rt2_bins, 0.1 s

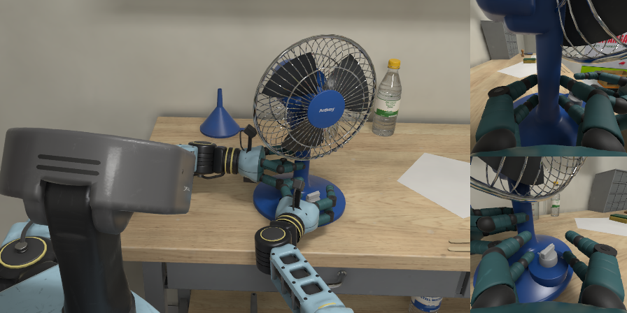R 669 225 67, 94 35 -4, 35 -94 0, 49, tips 19 -33 131, 19 32 131, -19 32 131, -19 -32 131. L 698 292 89, 60 -80 -1, -80 -60 0, 26, tips 18 21 129, 19 -21 130, -19 -22 130, -19 21 130. Camera -102 -336 681, 60 63 -49, 73 -69 2

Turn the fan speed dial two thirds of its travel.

0 128 128 128 128 128 128 144 128 128 128 128 128 128 128 127 128 128 128 128 128 128 128 128 128 128 229 128 128 128 128 128 128 128 128 128 128 128 128
